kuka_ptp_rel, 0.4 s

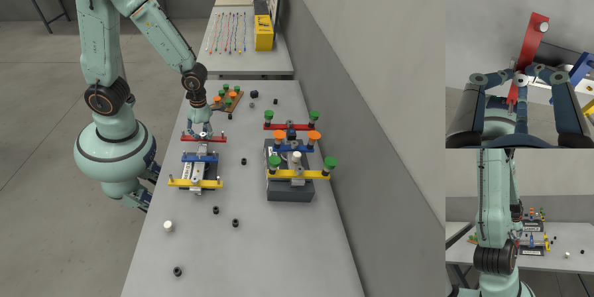R joints 3 3 136 2 31 100, 298 -13 98, 0 1 -100, -25 -97 -1, 27, tips 0 -20 146, 22 6 146, -15 15 145. Torso joints 246. Base. Camera 451 -675 723, -8 68 -73, 100 8 -3

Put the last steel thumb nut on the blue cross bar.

PTP_REL {A1 -0.55, A2 -3.42, A3 -1.01, A4 -0.90, A5 4.07, A6 0.58}
GRIP(28.2)
SET_thumb({thumb_x 0.0, thumb_y -1.5, thumb_z 0.0})
SET_index({index_x 0.6, index_y 1.5, index_z 0.1})
SET_middle({middle_x -2.0, middle_y -0.2, middle_z 0.0})
